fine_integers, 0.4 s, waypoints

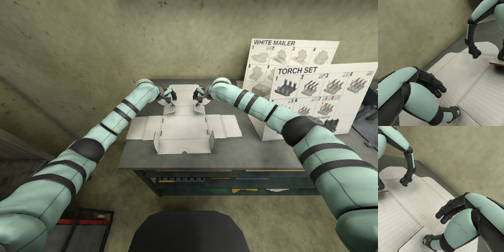R 677 -39 41, 10 29 -95, 95 25 17, 34, tips 15 16 104, 18 63 106, 4 62 105. L 675 84 38, 10 -29 -95, -96 24 -17, 32, tips 19 -17 104, 18 -62 105, 4 -63 105. Base. Head 0 43. Camera 149 0 487, 63 0 -78, 0 -100 0
67654,-3926,4117,-18081,-24042,-4468,3381,1541,1621,10444,1767,6292,10574,356,6233,10504,67511,8380,3817,18301,-23897,4480,3248,1949,-1733,10420,1774,-6228,10510,356,-6254,10510,0,0,0,-2,7498

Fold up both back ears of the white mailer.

67707,-3836,2476,-17928,-24168,-4467,3436,1185,1605,10447,1765,6306,10576,357,6245,10508,67548,8262,2201,18118,-24076,4451,3370,941,-1591,10416,1769,-6295,10581,356,-6176,10512,4,3,0,-6,7496
